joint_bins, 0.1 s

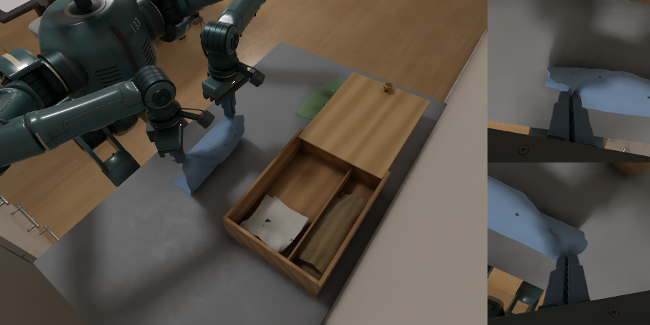R joints 116 35 -102 108 -68 87 27, 407 -111 153, -1 1 -100, 69 -72 -1, 2. L joints 112 28 -97 104 -70 89 73, 407 70 152, 0 0 -100, -4 -100 0, 3. Torso joints 259. Base. Camera 833 -355 739, -40 43 -80, 79 62 -6

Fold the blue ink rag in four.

125 127 127 125 126 127 126 2 126 127 127 124 126 127 125 9 128 128 128 128
